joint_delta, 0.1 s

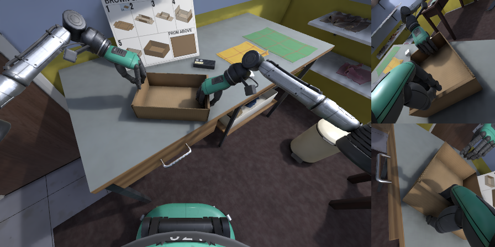R joints 67 39 -59 85 95 -69 -55, 545 -87 797, 1 7 -100, 5 100 7, 5, tips 15 38 124, 22 59 125, 4 59 125, -12 63 121, -27 59 110. L joints 76 42 -54 72 107 -84 -69, 578 180 877, 0 -12 -99, 3 99 -12, 0, tips 14 -50 117, 26 -51 126, 3 -48 125, -13 -50 121, -27 -52 109. Torso joints 182. Base. Head 0 44. Camera 166 0 1217, 56 0 -83, 0 -100 0

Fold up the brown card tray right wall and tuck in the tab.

R498499498496498502499495t501507498i500497499m499498500r500500500l500498499 L505499492502485497506500t496507503i500498501m500498501r500500500l500499500 B500500500
